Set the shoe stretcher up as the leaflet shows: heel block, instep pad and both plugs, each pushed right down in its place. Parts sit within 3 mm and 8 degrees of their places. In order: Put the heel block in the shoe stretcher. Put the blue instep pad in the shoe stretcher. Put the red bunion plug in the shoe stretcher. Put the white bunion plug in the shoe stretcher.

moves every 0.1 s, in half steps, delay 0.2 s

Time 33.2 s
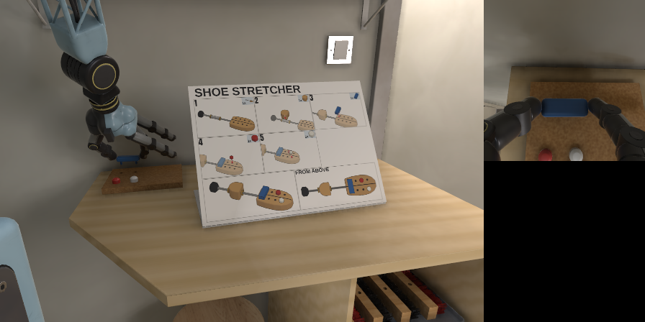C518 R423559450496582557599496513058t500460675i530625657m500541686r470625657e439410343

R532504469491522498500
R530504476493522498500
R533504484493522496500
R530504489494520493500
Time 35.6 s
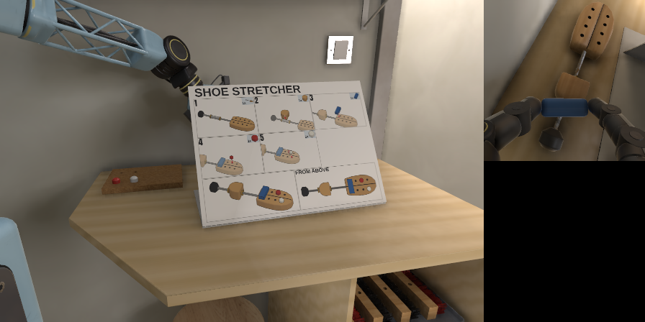C518 R504553463558580516544486411058t500460675i530625657m500541686r470625657e401475360

R591506512509520502500
R580508507507518504500
R571510506507516504500
R562510504505512503500
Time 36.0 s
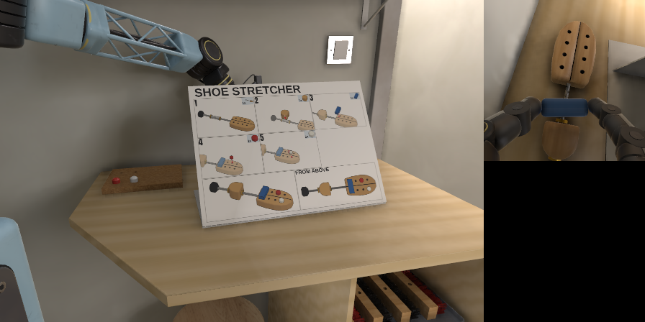C518 R523554466559580510529491405058t500460675i530625657m500541686r470625657e418480367

R551510503504510501500
R540506502504508501500
R531504499504506501500
R518504499
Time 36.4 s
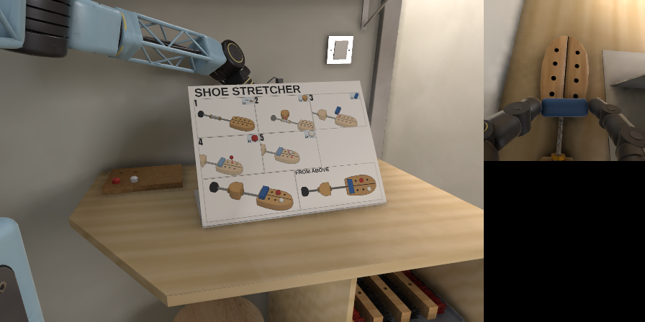C518 R535557467559581508520495402058t500460675i530625657m500541686r470625657e428483369

hold
hold
hold
hold
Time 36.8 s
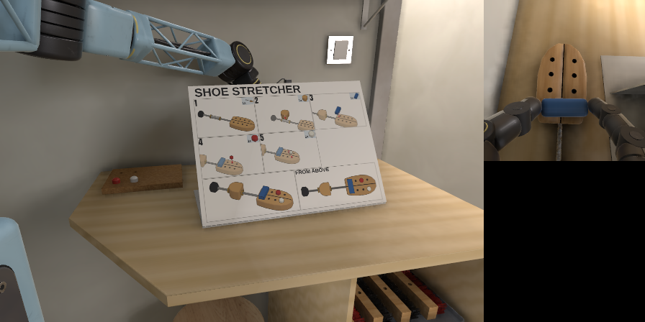C518 R538557467558581508518496402058t500460675i530625657m500541686r470625657e430483369

R501502504498502501500
R502506506496504499500
R504512505493506498500
R504514505494506500500
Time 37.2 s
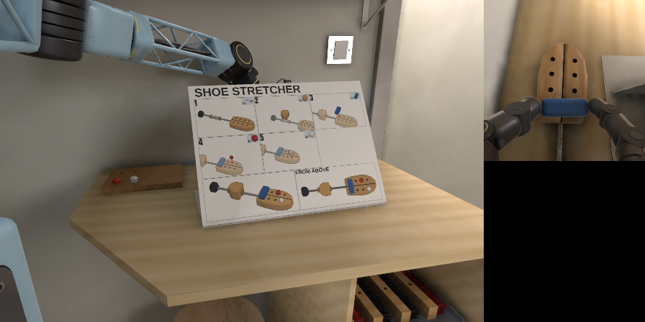C518 R538558468559581506517495402058t500460675i530625657m500541686r470625657e432485370

R503510503
R502508501498502501500
hold
hold
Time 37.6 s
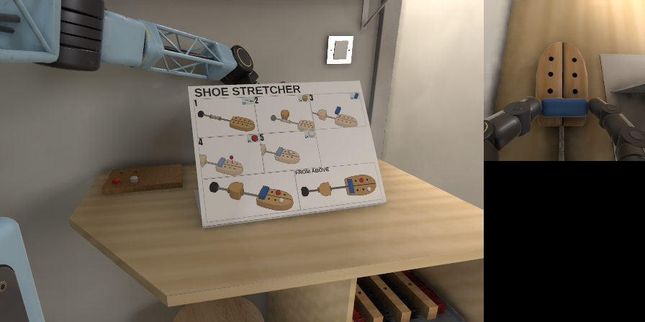C518 R539560468559581502514492401058t500460675i530625657m500541686r470625657e436488370

hold
hold
R500500500
R500502500
R500504500
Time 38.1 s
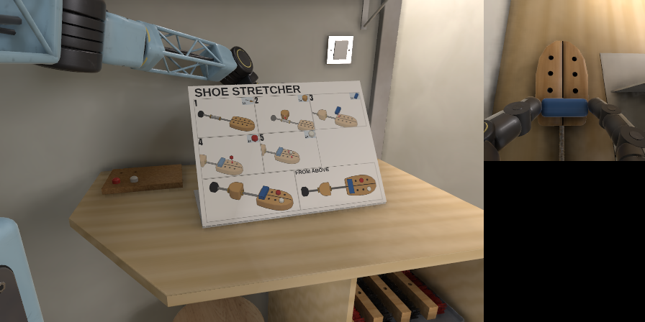C518 R538560468559581501514491401058t500460675i530625657m500541686r470625657e437488370

R500506500
R500508500
R499508498
R499508498
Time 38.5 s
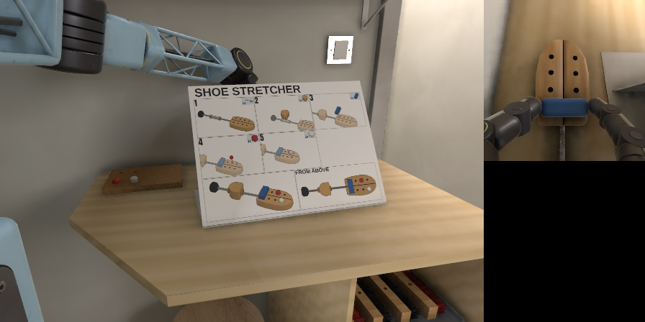C518 R538561468559581501514491401058t500460675i530625657m500541686r470625657e437489370

R500508500
R500508500
R500508500
R500506500
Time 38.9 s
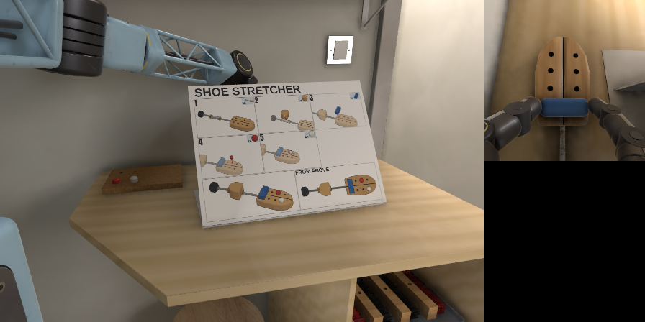C518 R538563468559581501514491401058t500460675i530625657m500541686r470625657e437489370

R500506500
R502508499
R500508500
hold
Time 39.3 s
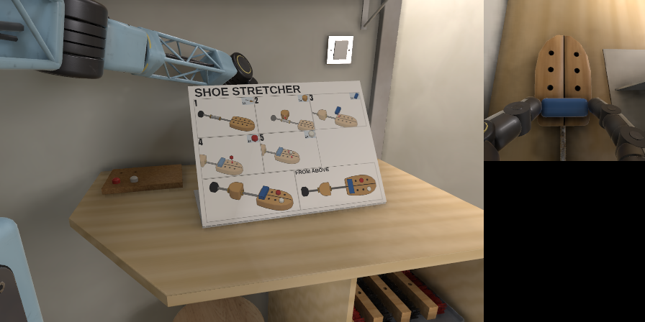C518 R538564468559581501514491401058t500460675i530625657m500541686r470625657e437490370

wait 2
Rt500483500m500506499
Rt500481501m500505499
Rt500480500m500505498
Rt500493499m500505498
